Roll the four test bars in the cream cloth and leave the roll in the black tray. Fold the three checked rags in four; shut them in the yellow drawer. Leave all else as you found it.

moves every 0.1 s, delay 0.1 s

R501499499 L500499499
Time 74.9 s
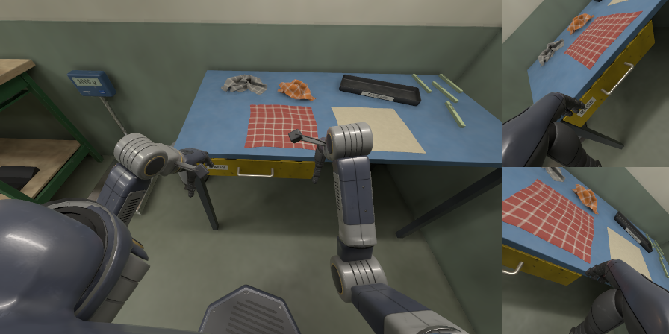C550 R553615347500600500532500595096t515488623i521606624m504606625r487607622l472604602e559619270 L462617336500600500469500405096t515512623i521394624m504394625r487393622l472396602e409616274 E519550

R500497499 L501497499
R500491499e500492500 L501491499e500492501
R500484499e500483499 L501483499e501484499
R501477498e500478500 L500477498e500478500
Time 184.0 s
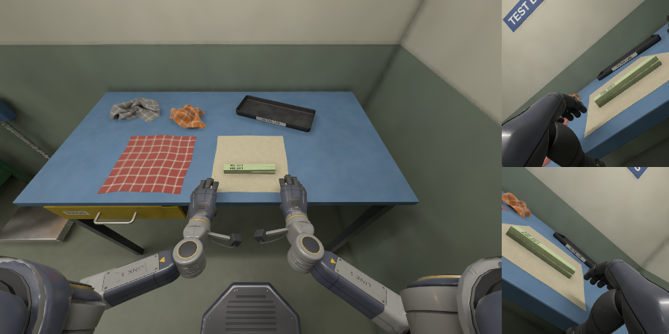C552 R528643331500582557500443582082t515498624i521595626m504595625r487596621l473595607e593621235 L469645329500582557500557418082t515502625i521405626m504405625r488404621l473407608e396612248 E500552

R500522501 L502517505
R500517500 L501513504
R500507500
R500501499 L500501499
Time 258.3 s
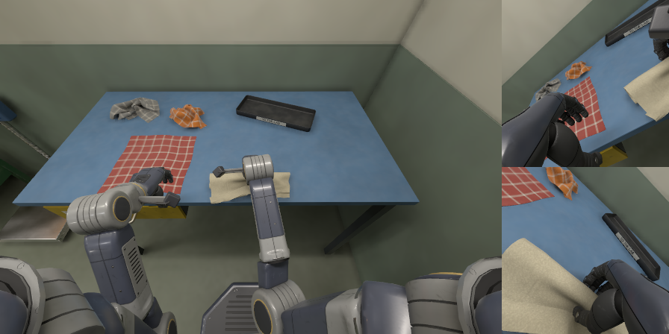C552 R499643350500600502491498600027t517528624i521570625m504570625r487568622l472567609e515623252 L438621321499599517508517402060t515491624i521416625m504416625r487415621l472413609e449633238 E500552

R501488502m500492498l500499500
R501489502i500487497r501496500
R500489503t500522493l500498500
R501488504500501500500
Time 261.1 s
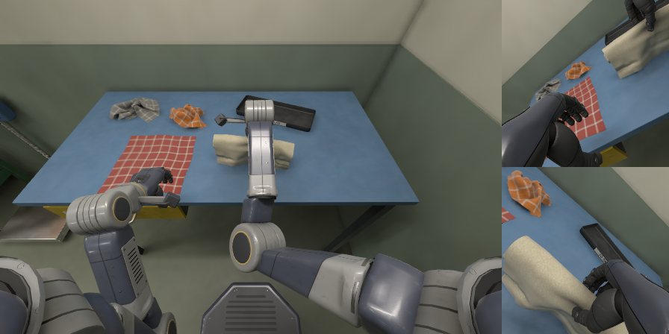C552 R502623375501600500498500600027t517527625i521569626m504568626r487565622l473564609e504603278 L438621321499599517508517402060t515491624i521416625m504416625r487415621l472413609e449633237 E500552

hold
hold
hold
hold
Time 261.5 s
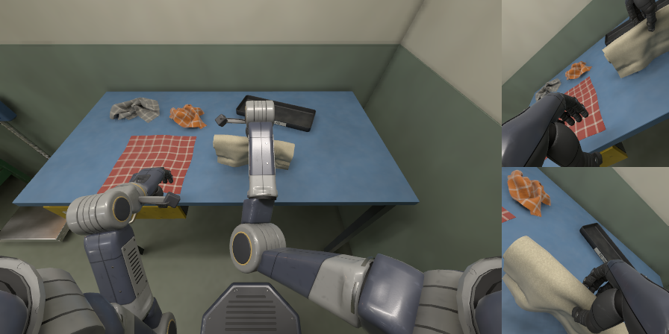C552 R502623375501600500498500600027t517527625i521569626m504568626r487565622l473564609e504603278 L438621321499599517508517402060t515491624i521416625m504416625r487415621l472413609e449633237 E500552

hold
hold
hold
hold
R500499495500499500500
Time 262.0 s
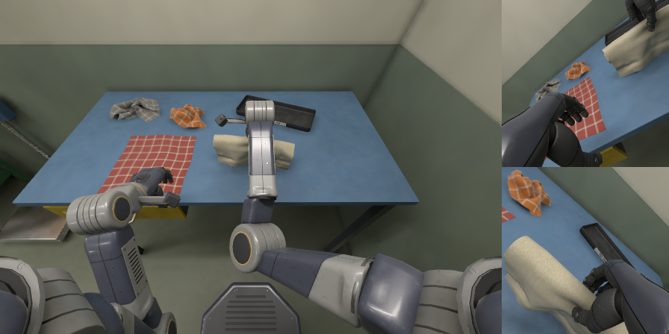C552 R502623375501600500498500600027t517527625i521569626m504568626r487565622l473564609e504603278 L438621321499599517508517402060t515491624i521416625m504416625r487415621l472413609e449633237 E500552

R500501491500498500500
R501502489500497500500
R501502489500498499500
R500503489500498499500
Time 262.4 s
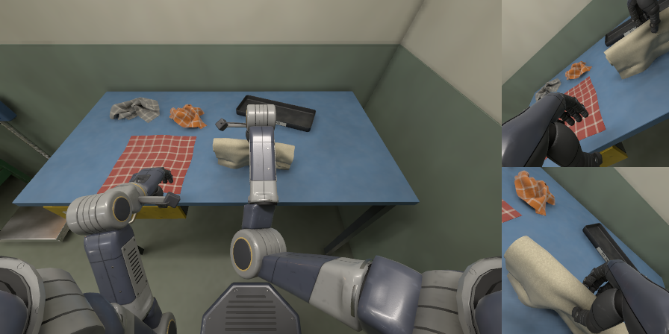C552 R502624372501600500495500600027t517527625i521569626m504568626r487565622l473564609e505605276 L438621321499599517508517402060t515491624i521416625m504416625r487415621l472413609e449633237 E500552

R500503490500498499500
R501504490500498499500
R501504490
R501504489500499500500e499505491
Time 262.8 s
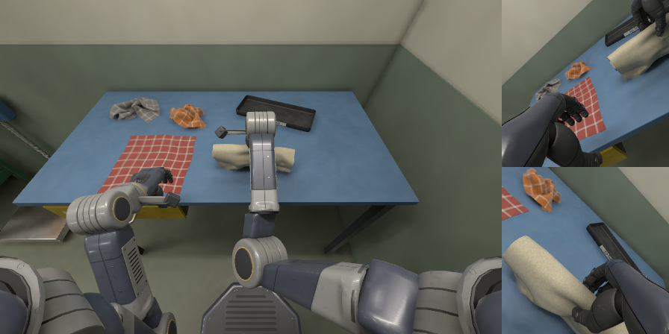C552 R502627368503600500493500600027t517526625i521569626m504568626r487565622l473564609e505608272 L438621321499599517508517402060t515491624i521416625m504416625r487415621l472413609e449633237 E500552

R500504489
R500504490500499500500
R501505490
R501506490500499499500
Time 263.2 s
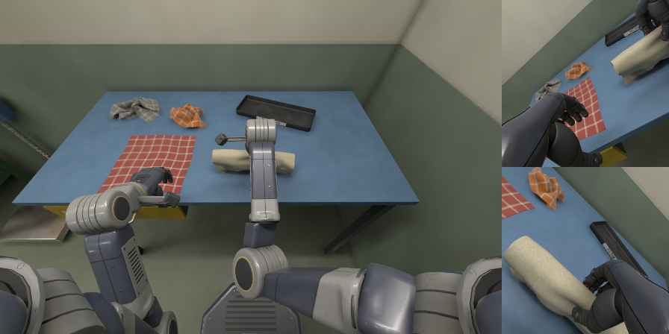C552 R502629364503600500491500600027t517526625i521569626m504568626r487565622l473564609e506611268 L438621321499599517508517402060t515491624i521416625m504416625r487415621l472413609e449633238 E500552

R501505490
R500505490500499500500
R500505490500499500500
R501505491
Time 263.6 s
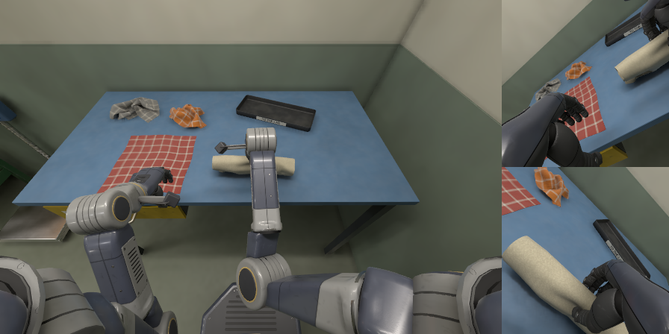C552 R502632360503600500490500599027t517526625i521569626m504568626r487565622l473564609e507614265 L438621321499599517508517402060t515491624i521416625m504416625r487415621l472413609e449633238 E500552

R501505491500499500500
R501506491
R501506491
R501505491
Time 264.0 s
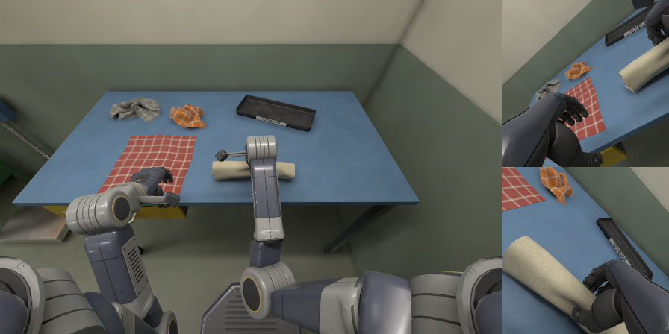C552 R502635356504600500489500599027t517526625i521569626m504568626r487565622l473564609e510617261 L438621321499599517508517402060t515491624i521416625m504416625r487415621l472413609e449633238 E500552

R500505491
R500505491500499500500
R501505491
R501506491
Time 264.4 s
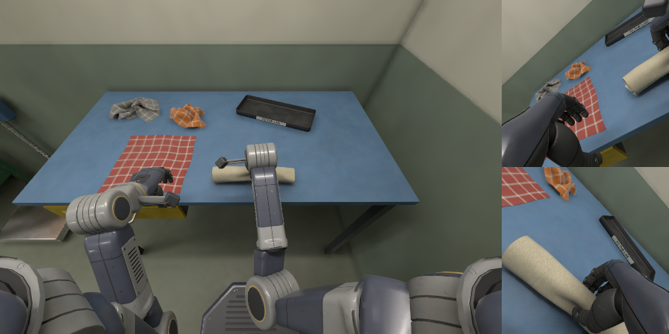C552 R501638353504600500488500599027t517526625i521569626m504568626r487565622l473564609e512620257 L438621321499599517508517402060t515491624i521416625m504416625r487415621l472413609e449633238 E500552

R500505492
R501502495
hold
hold
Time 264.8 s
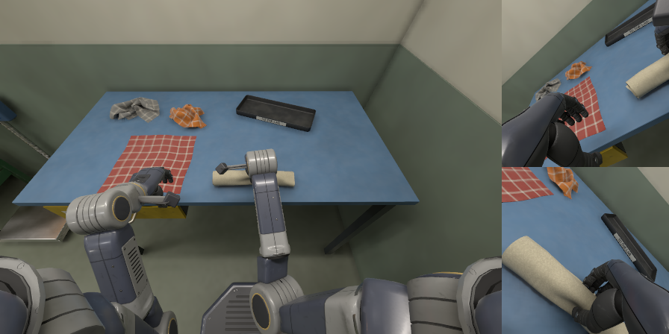C552 R502641350504600500488500599027t517526625i521569626m504568626r487565622l473564609e514622255 L438621322499599517508517402060t515491624i521416625m504416625r487415621l472413609e449633238 E500552

R500500497
R500502494
R501502493
R502501493
R501501493
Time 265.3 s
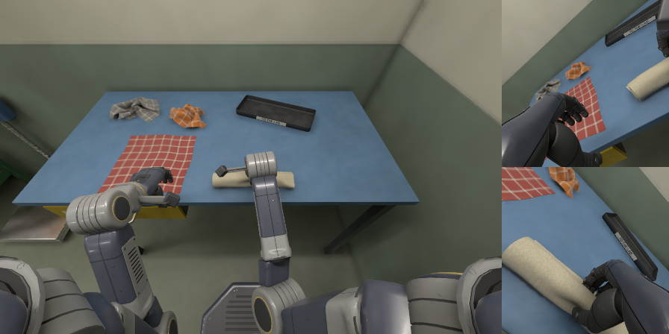C552 R501642348504600500488500599027t517526625i521569626m504568626r487565622l473564609e516623253 L438621321499599517508517402060t515491624i521416625m504416625r487415621l472413609e449633238 E500552

R500502492
R501503492e503502493
R501502493e502501494
R501502493
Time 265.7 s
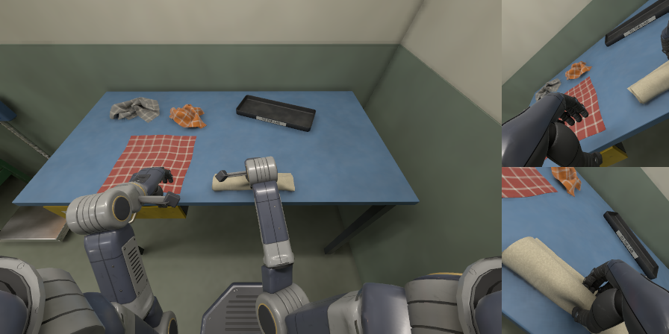C552 R502643346504600500488500599027t517526625i521569626m504568626r487565622l473564609e518624250 L438621321499599517508517402060t515491624i521416625m504416625r487415621l472413609e449633238 E500552

R501502492
R500502492
R500502493
R501501495
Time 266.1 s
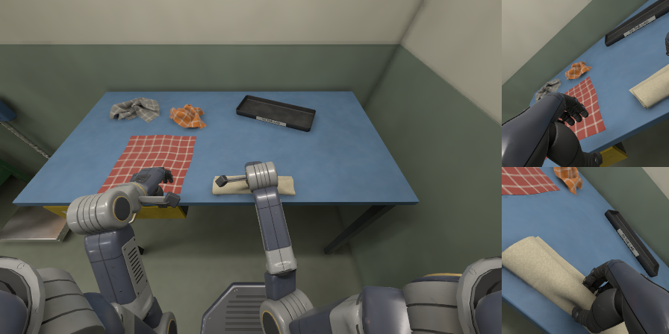C552 R502645343504600500488500599027t517527625i521569626m504568626r487565622l473564609e520626248 L438621322499599517508517402060t515491624i521416625m504416625r487415621l472413609e449633238 E500552

hold
hold
hold
hold
R500499500495500500500
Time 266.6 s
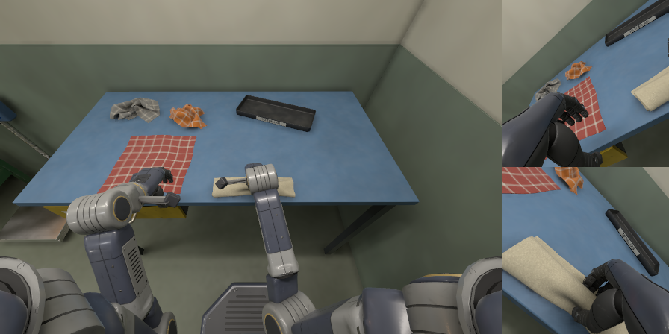C552 R502645342504600500488500599027t517527625i521569626m504568625r487565622l473564609e521626247 L438621322499599517508517402060t515491624i521416625m504416625r487415621l472413609e449633238 E500552

R500498502490500500500
R500498503489500500500
R501498503489500500500
R501497503489500500500
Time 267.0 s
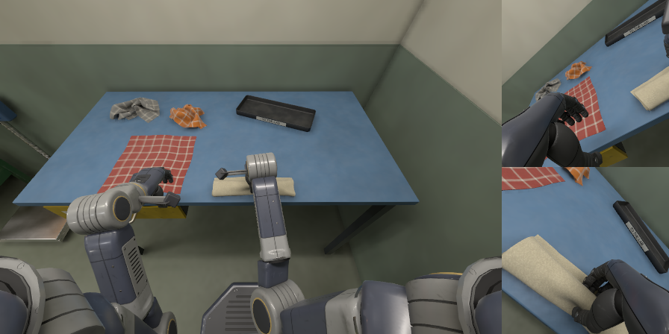C552 R502645342504599486488514598027t517526625i521569626m504567625r487565622l473564609e515622253 L438621322499599517508517402060t515491624i521416625m504416625r487415621l472413609e449633238 E500552

R501497503489500500500
R500498502489500500500
R500498502489500500500
R501498503489500500500
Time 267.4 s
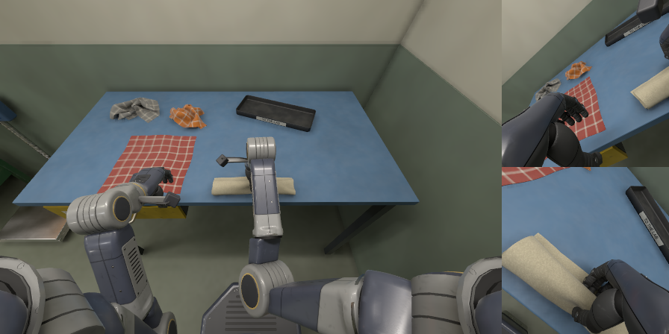C552 R502645343504595469488531594027t517526625i521569626m504568625r487565622l473564609e509616262 L438621321499599517508517402060t515491624i521416625m504416625r487415621l472413609e449633238 E500552

R501498503489500500500
R501498503489500500500
R501498503489500500500
R501498503490500500500
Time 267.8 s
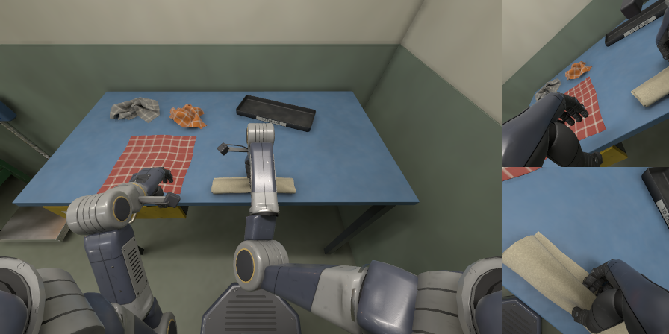C552 R502644344504588453488547587027t517527625i521569626m504568625r487565622l473564609e506610271 L438621321499599517508517402060t515491624i521416625m504416625r487415621l472413609e449633238 E500552

R500498502490500500500
R500499502489500500500e499483521
R501499503489500500500
R501499503488500500500
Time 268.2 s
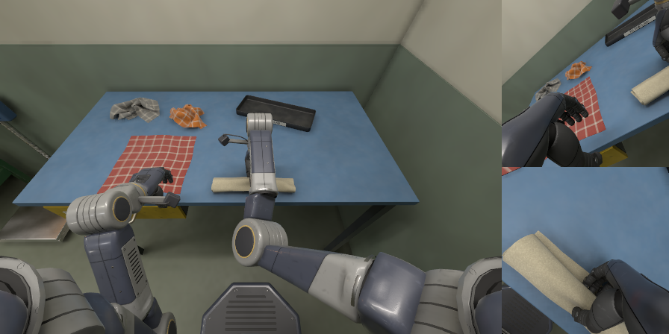C552 R501644345505579439488561578027t517527625i521569626m504568625r487565622l473564609e505603280 L438621321499599517508517402060t515491624i521416625m504416625r487415621l472413609e449633237 E500552

R501499503487500500500
R501500503486500500500
R501501503486500500500
R501502502486500500500
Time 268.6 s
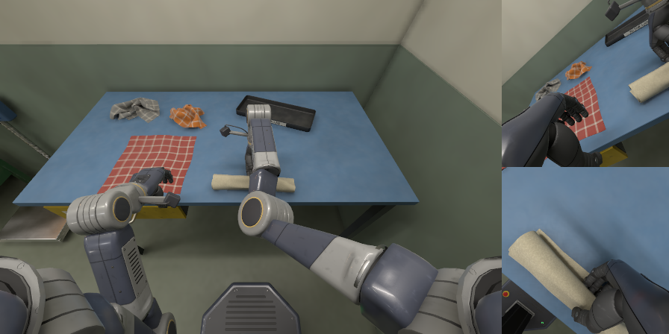C552 R501643347505565424489576564027t518526625i521569625m504567625r487564622l473564609e509595291 L438621321499599517508517402060t515491624i521416625m504416625r487415621l472413609e449633237 E500552

R501502501487500500500
R501502499492500500500
R501503498
hold
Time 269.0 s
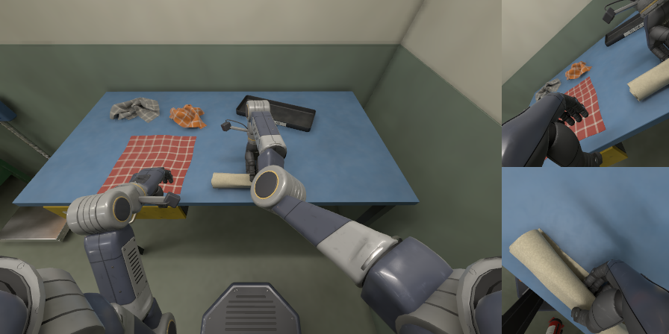C552 R501642348505554416489584553026t518526625i521569625m504566625r487563622l473564609e515587301 L438621321499599517508517402060t515491624i521416625m504416625r487415621l472413609e449633237 E500552

Rr500498500
hold
hold
hold
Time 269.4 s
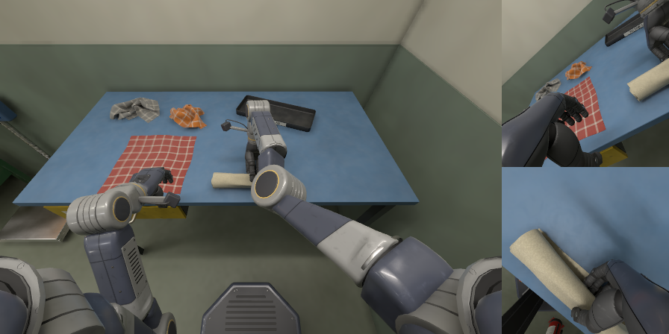C552 R501642348505554416489584553026t518526625i521569625m504566625r487563622l473564609e515587302 L438621321499599517508517402060t515491624i521416625m504416625r487415621l472413609e449633238 E500552

R501501498
R501500498
R501499498
hold
R501499498501500500500t498519495i500490498m500496499r500501499l500502500
Rt497506498i500497499m500501499r500505499l500507500
R501498498502500500500t497497500i500502500m500504500r501508499l500509500
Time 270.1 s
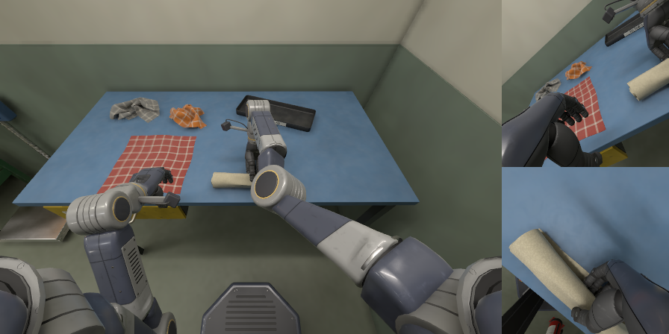C552 R501642348505554416489584554027t518526625i521569625m504567625r487564622l473564609e515588301 L438621321499599517508517402060t515491624i521416625m504416625r487415621l472413609e449633237 E500552

R501498499504500500500i500501500r501506500l500506500
R501499501504500501500t498495500i500502500m500504500r500504500l500504500
R501499502504500501500t499497500m500504500r500502500
R501499503504500500500m500504500
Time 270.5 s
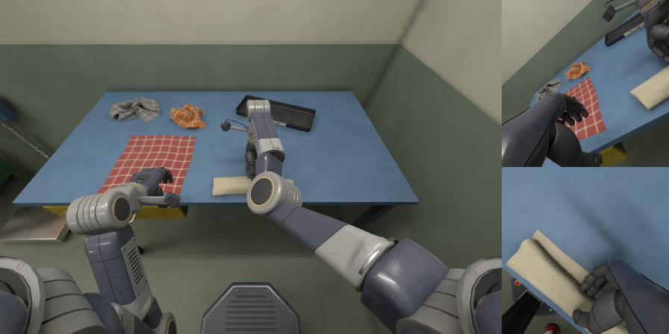C552 R502642348505558419489581558032t515523625i521571626m504570625r488571622l473573609e513589299 L438621321499599517508517402060t515491624i521416625m504416625r487415621l472413609e449633237 E500552

R500500503504500500500t500499500m500504500r500501500l500501500
R500500504504500500500
R501500505504500500500
R501500506504500500500m500503501
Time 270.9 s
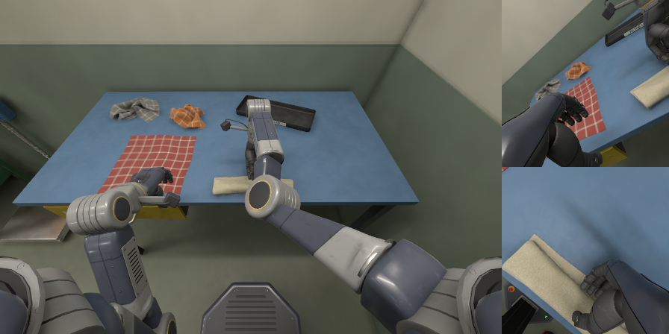C552 R501642350505563423489577562036t515522625i521572625m504572625r488572621l473574609e512590298 L438621321499599517508517402060t515491624i521416625m504416625r487415621l472413609e449633238 E500552

R501500506504500500500
hold
R500500500
Rm500501501
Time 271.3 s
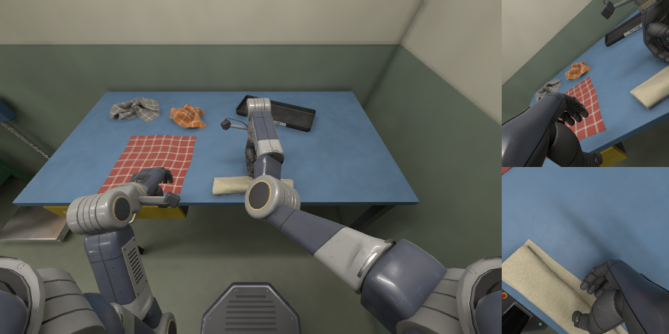C552 R502642353505567426489574566036t515521625i521572625m504573625r488573621l473574609e512590298 L438621321499599517508517402060t515491624i521416625m504416625r487415621l472413609e449633237 E500552

hold
R501499499i500501500r500501500l500501500
R501495499503500500500m500502500
R501491498505500501500t500499500i500501500r500501500l500502500
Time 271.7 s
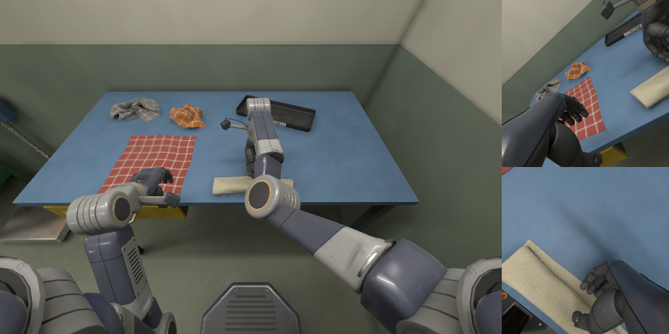C552 R502642353505567426489574567037t515521625i521572625m504574626r488573622l473575609e512590298 L438621321499599517508517402060t515491624i521416625m504416625r487415621l472413609e449633237 E500552

R500490497506500501500i500501500m500500499r500501500
R500491497506500500500t500498500i500501500r500501500
R501491498506500500500i500501500r500501500
R501492498506500500500t501498500i500502500m500502500r500502500l500502500e492503491
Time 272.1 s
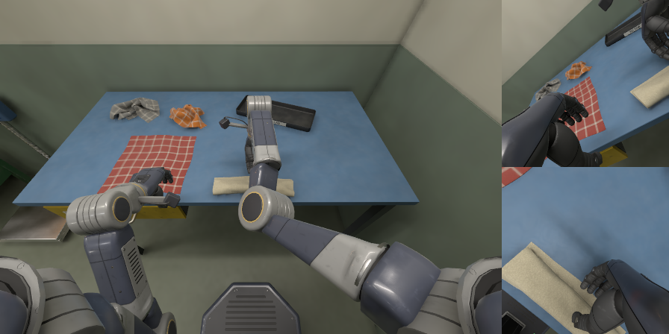C552 R501638353505574433488567573039t514520625i521574626m504574625r488574622l473576609e509593293 L438621321499599517508517402060t515491624i521416625m504416625r487415621l472413609e449633238 E500552

R501493497509501500500e490507485
R501493496512502500500t500497500i500503500m500503500r500503500l500503500
R501493495514502500500i500502500r500502500
R501493494514502500500t500497500i500502500m500502500r500503500l499502500
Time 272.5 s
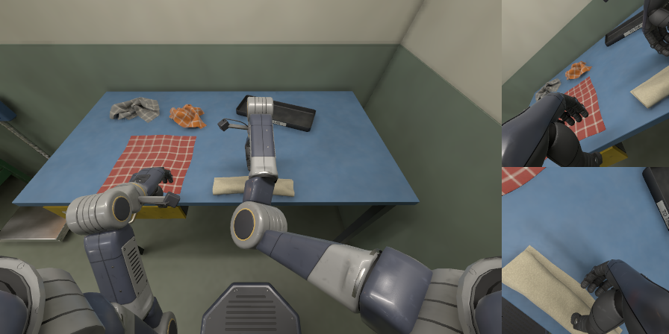C552 R501635353503584445490555583044t515518625i521576626m504577625r487577622l473579609e505597286 L438621321499599517508517402060t515491624i521416625m504416625r487415621l472413609e449633238 E500552

R501494492514502500500
R501495491513502500500t500497500i500503500m500502500r500502500l500502500
R500495491513502500500t500498500i500502500l500502500
R500495490514502500500t500497500i500503500m500503500r500502500l500503500
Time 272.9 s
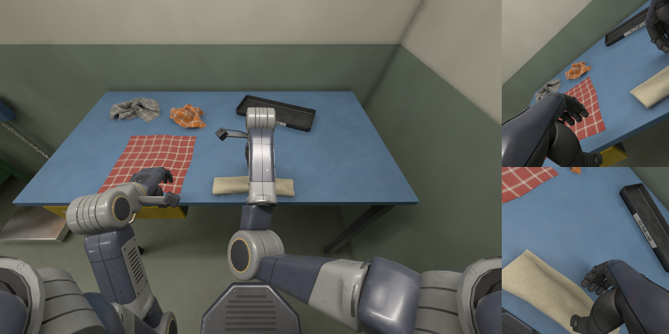C552 R501633350502593464493536593049t515515625i521579626m504579625r487579622l473581609e503605275 L438621321499599517508517402060t515491624i521416625m504416625r487415621l472413609e449633238 E500552

R501496489514502500500m500502500r500502500
R501496489513502501500t500497500i500503500m500503500r500503500l500502500
R501497488513502501500
R501498488513502500500t500499500i500501500m500501500l500501500e512517472
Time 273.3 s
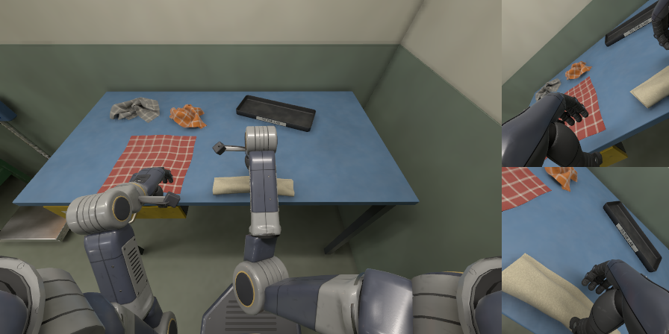C552 R501631347500599485495515599055t515512625i521582626m504582625r487582621l472584609e506613263 L438621322499599517508517402060t515491624i521416625m504416625r487415621l472413609e449633238 E500552

R501499493508501500500
hold
R501500499
hold
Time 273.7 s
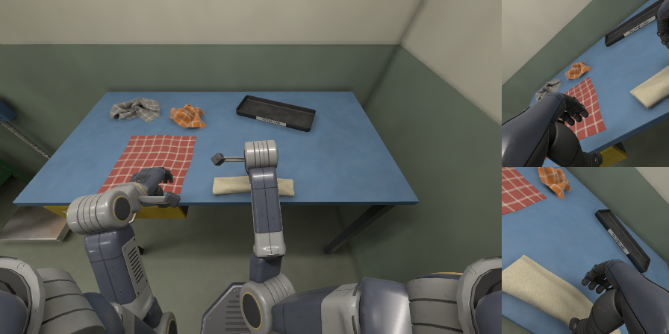C552 R501631345500600495497505600056t515511625i521582626m504582625r487583621l472585609e509618256 L438621322499599517508517402060t515491624i521416625m504416625r487415621l472413609e449633238 E500552

R500500497t500501500r500499500l500499500
R497501488495500500500i500499500m500499500
R494502479491500500500i499500500m500499500r500498500l500498500
R493502477489501500500t501506500i500497500m500499500
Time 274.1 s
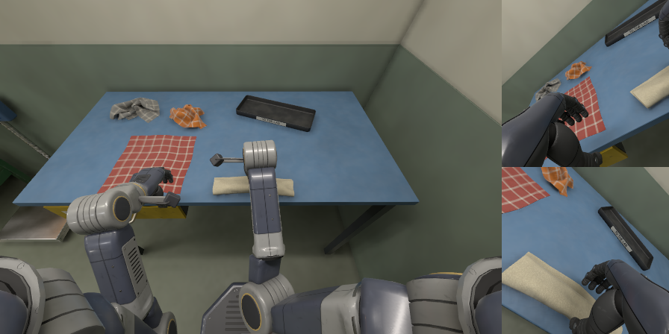C552 R500632341500599490497510599055t515512625i521582626m504582625r487582621l473584609e509618255 L438621322499599517508517402060t515491624i521416625m504416625r487415621l472413609e449633238 E500552

R494503480488501499500t500502500m500498500r500498500l500498500
R496504486488501499500t500507500i500496500m500498500l500499500
R498504491490501500500t500499500i500499500
R500504495494500500500
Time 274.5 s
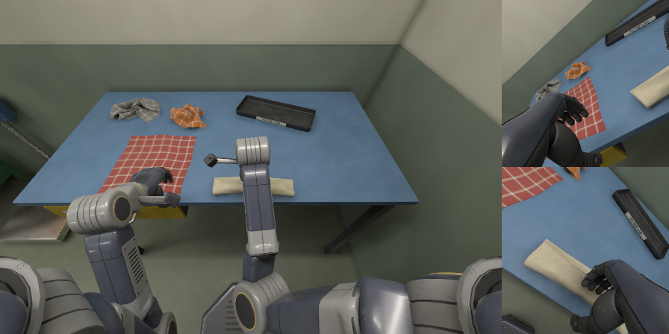C552 R498633333501596473498527596047t515517625i521579626m504580625r487580622l473582609e506616256 L438621322499599517508517402060t515491624i521416625m504416625r487415621l472413609e449633238 E500552

R501505498
R501505499
R501505499
R501506499
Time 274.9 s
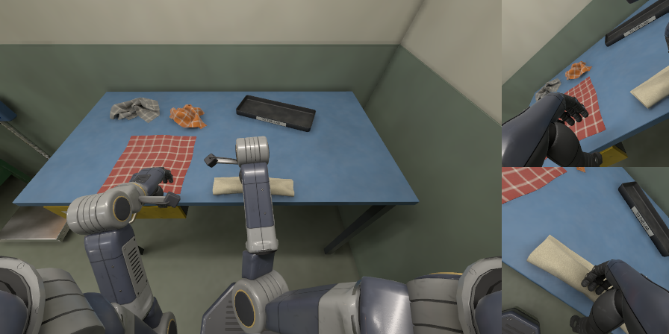C552 R498636333501595469498531595050t515515625i521579626m504580625r487580622l473582609e506615256 L438621322499599517508517402060t515491624i521416625m504416625r487415621l472413609e449633238 E500552

R501506499
hold
Ri500502500
hold
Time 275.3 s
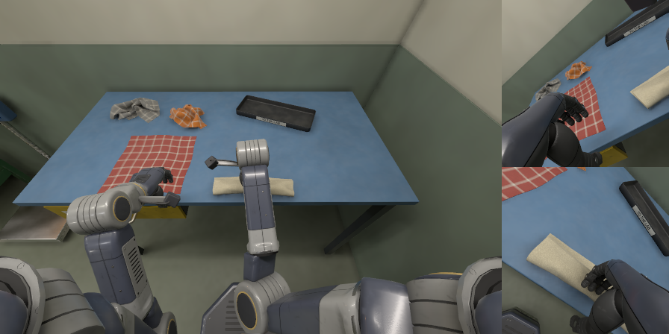C552 R498637333501595470498530595049t515515625i521578625m504579625r487580622l473582609e507616256 L438621322499599517508517402060t515491624i521416625m504416625r487415621l472413609e449633238 E500552

R501501499499500500500
Ri500503500
hold
hold
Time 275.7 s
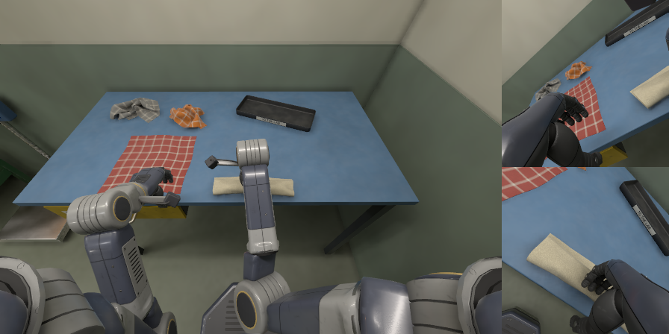C552 R498637333501595469498531595049t515514625i521578625m504579625r487580622l473582609e507616256 L438621322499599517508517402060t515491624i521416625m504416625r487415621l472413609e449633238 E500552

R501501501i500503501
R501501504i500504501
R501501505
R501501504m500501501
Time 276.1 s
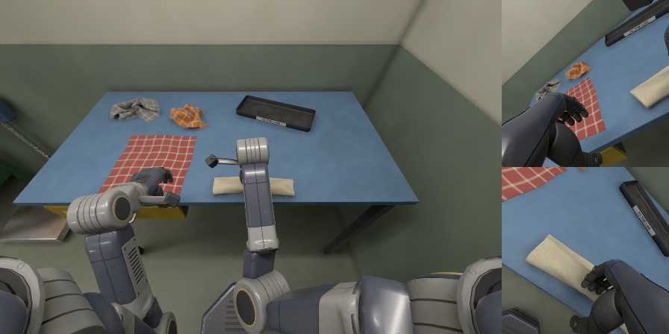C552 R498637334501595469498531595049t515514625i521577625m504579625r487580622l473582609e506616257 L438621322499599517508517402060t515491624i521416625m504416625r487415621l472413609e449633238 E500552

R501501504i501506500
R501501504m500501500
R501502504i501506500
R501502504
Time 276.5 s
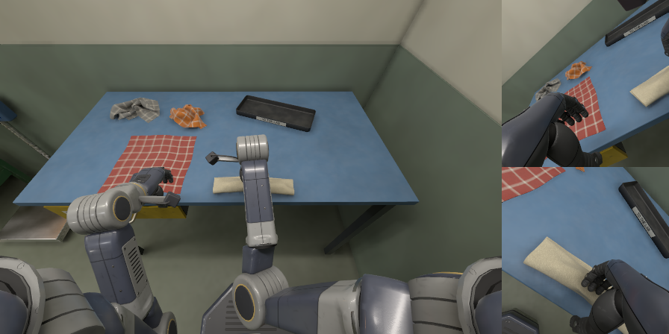C552 R497637336501595469498531595050t515514625i521579625m504579625r487580622l473582609e506615258 L438621322499599517508517402060t515491624i521416625m504416625r487415621l472413609e449633238 E500552

R501501504
R501501504
hold
Ri499500500m500502501
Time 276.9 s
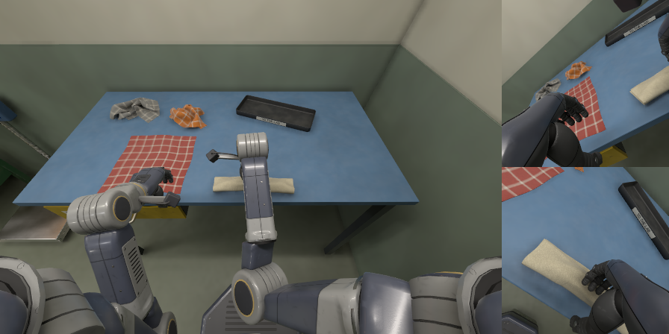C552 R498638338501595469498531595052t515514625i522583626m504579625r487580622l473582609e505614260 L438621322499599517508517402060t515491624i521416625m504416625r487415621l472413609e449633238 E500552

R500500499i499497500
hold
Ri500497500
hold
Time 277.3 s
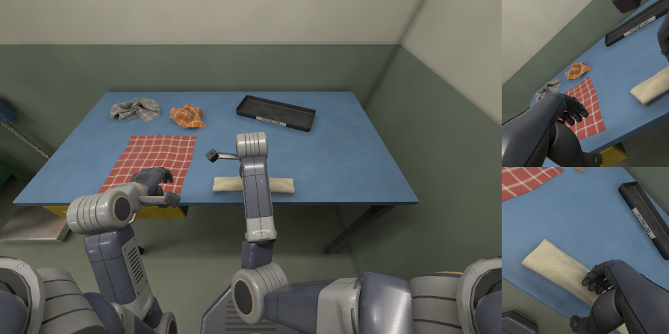C552 R497638338501595469498531595050t515514625i521580626m504580625r487580622l473582609e505614260 L438621322499599517508517402060t515491624i521416625m504416625r487415621l472413609e449633238 E500552

hold
R501500501m500501500
R501500503
R501500504e496496502
R501500503m500499500
R500499503m500499500
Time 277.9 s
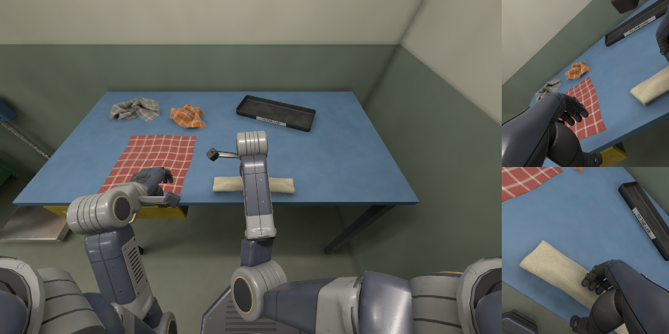C552 R497638339501595469498531595051t515514625i521579626m504580625r487580622l473582609e505613261 L438621322499599517508517402060t515491624i521416625m504416625r487415621l472413609e449633238 E500552

R501499504
hold
hold
hold
